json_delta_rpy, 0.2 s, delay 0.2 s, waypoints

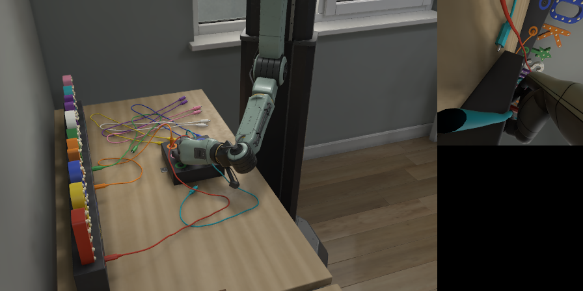R 231 -221 61, -86 -40 -33, 41 -91 5, 8, tips 21 37 129, 24 76 130, 8 52 88, -13 48 77. Base. Camera 1377 190 840, -81 -22 -53, -26 97 -1

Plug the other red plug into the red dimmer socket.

{"arm": {"position": {"x": 14.6, "y": 6.6, "z": 9.8}, "rotation": {"roll": 0.0, "pitch": -0.5, "yaw": 0.0}, "grip": 0.11, "thumb": {"thumb_x": 3.0, "thumb_y": -5.0, "thumb_z": 0.0}, "index": {"index_x": 0.0, "index_y": 1.0, "index_z": 0.0}, "middle": {"middle_x": 0.0, "middle_y": -0.1, "middle_z": 2.2}, "ring": {"ring_x": -0.1, "ring_y": 0.1, "ring_z": 2.3}}}
